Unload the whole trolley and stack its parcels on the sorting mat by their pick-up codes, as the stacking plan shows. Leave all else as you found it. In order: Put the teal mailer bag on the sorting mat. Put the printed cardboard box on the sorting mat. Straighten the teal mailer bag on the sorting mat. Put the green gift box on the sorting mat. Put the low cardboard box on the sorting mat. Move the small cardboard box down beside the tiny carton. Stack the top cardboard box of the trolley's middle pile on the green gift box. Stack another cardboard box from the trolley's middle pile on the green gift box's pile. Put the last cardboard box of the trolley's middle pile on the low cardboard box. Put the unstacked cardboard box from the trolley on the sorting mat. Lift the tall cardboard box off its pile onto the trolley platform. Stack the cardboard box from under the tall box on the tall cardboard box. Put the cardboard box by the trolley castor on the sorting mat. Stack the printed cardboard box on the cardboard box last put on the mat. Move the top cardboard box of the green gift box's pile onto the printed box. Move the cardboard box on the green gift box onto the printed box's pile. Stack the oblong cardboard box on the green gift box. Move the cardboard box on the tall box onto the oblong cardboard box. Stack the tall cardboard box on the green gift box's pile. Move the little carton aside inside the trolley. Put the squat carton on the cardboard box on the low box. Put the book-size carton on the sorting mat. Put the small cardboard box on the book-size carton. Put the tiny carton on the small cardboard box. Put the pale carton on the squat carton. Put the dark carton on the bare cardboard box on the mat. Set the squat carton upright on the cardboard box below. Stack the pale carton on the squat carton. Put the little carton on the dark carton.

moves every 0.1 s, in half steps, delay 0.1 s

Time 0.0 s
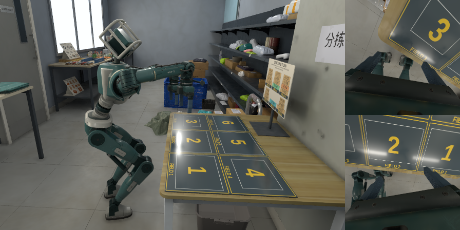C520 R517594534500600500531500405110e451548499 L502617646500600500531500405110e465570711

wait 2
L498500495497498501500
L494502488492496503500
L489504481486492506500e498504508
L485502475480490508500e497500512
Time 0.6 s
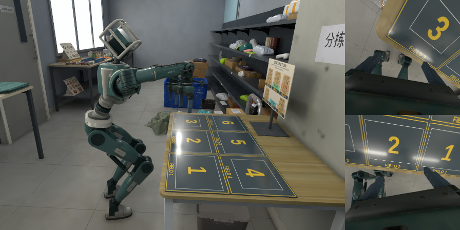C520 R517594534500600500531500405110e451548499 L500617643498600494534495406110e465571712

L482500469477486511500e496500513
L479498461472482513500e493506514
L478492454467478517500e492504516
L475486450463474522500e492504516
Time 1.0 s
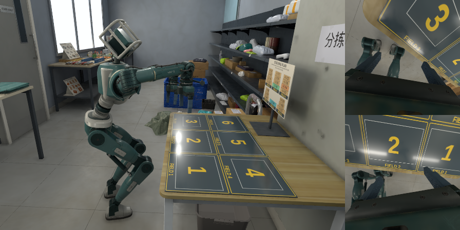C520 R517594534500600500531500405110e451548499 L496616635490596473547481414110e464572715

L475478446459468525500e490506520
L477468442457464530500e488510521
L481454442453460537500e488510521
L487444445451454543500e483514527
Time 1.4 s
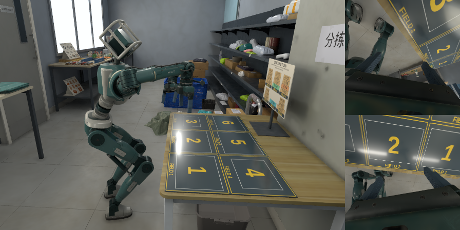C520 R518594533500600500531500405110e451548499 L491610624482581445570471435110e462573718

L497436450448450548500e483512525
L512422457447446554500e479512530
L527418471448444562500e481512526
L545414486446440570500e477514529
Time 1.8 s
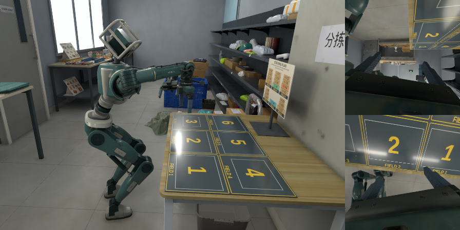C520 R517594534500600500531500405110e451548499 L493593613487542410598492483110e457575725

L562422505447438574500e474514532
L577430524447436579500e471518533
L592446544446434585500e473516529
L599466566446434589500e470514530
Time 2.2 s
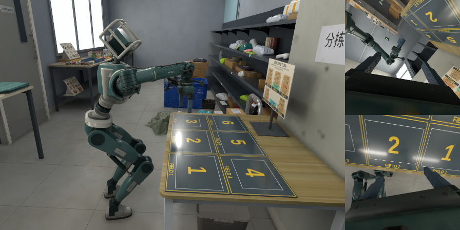C520 R517594534500600500531500405110e451548499 L509578618522505402583552521110e452578731

L601492584448434590500e467516531
L598520601446432594500
L588550616448430595500e466514528
L575574629450428594500e467508526
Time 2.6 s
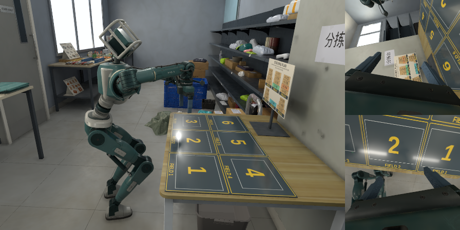C520 R518594534500600500531500405110e451548498 L530581639566502425515598516110e445581737

L555596640457428590500e465506527
L533606643464430585500e466508524
L512608641472434577500e471506519
L492602641481438573500e471502519
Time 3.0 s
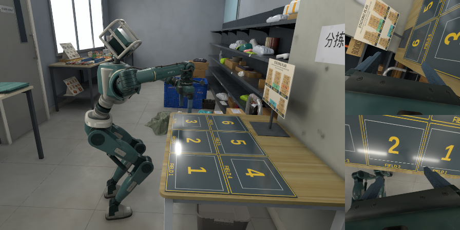C520 R517594534500600500531500405110e451548498 L538603670585537462453586478110e437582743

L477588631488448565500e472502517
L467572619491458560500e475500515
L460556607494468555500e475496515
L456536592494480550500e479496512
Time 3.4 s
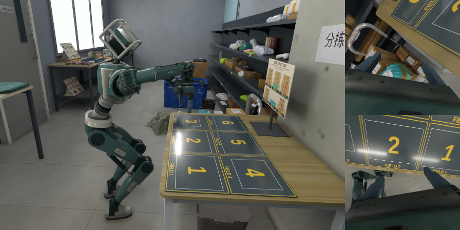C520 R517594534500600500531500405110e451549498 L532620696568571484431555453110e431582746

L454520582492488545500e479494512
L453510566488496539500e482498509
L454498553486502533500e482496509
L458488542484508528500e483498507
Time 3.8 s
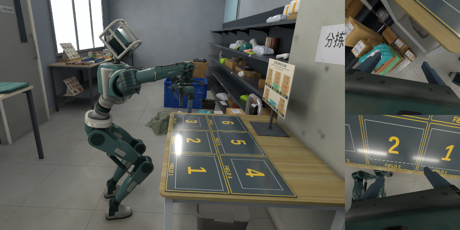C520 R517594534500600500531500405110e451549498 L523622710547586481421531447110e428582748

L461480535481510522500e486498506
L464478525479512516500
L468474520481512513500
L473472516480512508500
